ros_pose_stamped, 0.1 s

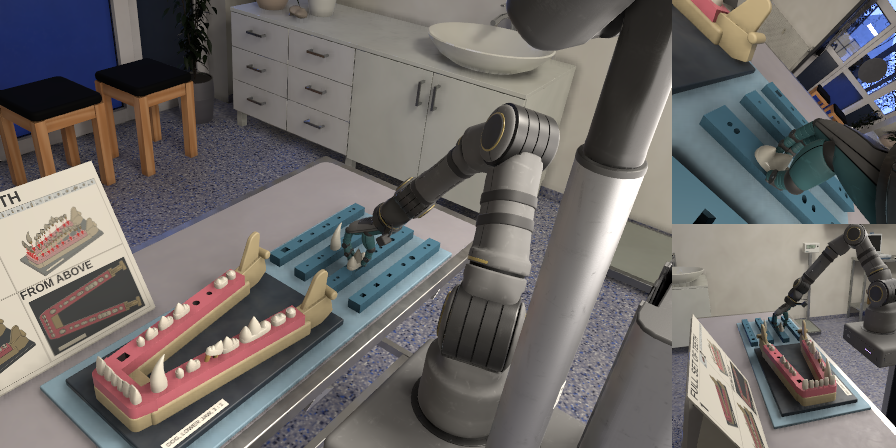R 434 -236 855, 0 0 -100, 100 0 0, 17, tips 12 24 104, 20 54 105, 6 54 105. Base. Camera -155 629 1608, 51 -67 -54, -77 -63 7
pose: {position: {x: 0.4339, y: -0.2363, z: 0.8552}, orientation: {x: 0.707, y: 0.707, z: -0.001, w: 0.001}}
gripper: {position: 0.0174}
thumb: {thumb_x: 0.0124, thumb_y: 0.0238, thumb_z: 0.1043}
index: {index_x: 0.0198, index_y: 0.0536, index_z: 0.1054}
middle: {middle_x: 0.0056, middle_y: 0.0539, middle_z: 0.1052}
base: {forward: 0.0000, left: 0.0000, turn_left: 0.000}

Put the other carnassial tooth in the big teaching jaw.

pose: {position: {x: 0.4367, y: -0.2295, z: 0.8906}, orientation: {x: 0.707, y: 0.708, z: -0.002, w: 0.001}}
gripper: {position: 0.0023}
thumb: {thumb_x: 0.0128, thumb_y: 0.0332, thumb_z: 0.1018}
index: {index_x: 0.0189, index_y: 0.0480, index_z: 0.1037}
middle: {middle_x: 0.0054, middle_y: 0.0493, middle_z: 0.1035}
